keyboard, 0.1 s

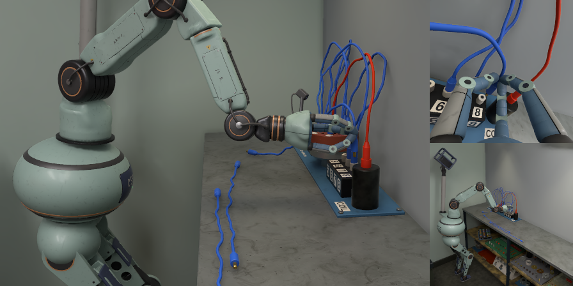R 296 274 1080, 98 8 -16, -15 -4 -99, 1, tips 0 -14 146, 3 3 147, -6 4 143. Base. Camera 432, -1 25 97, 100 5 0

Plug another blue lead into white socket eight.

> d3 f4 s1 z4
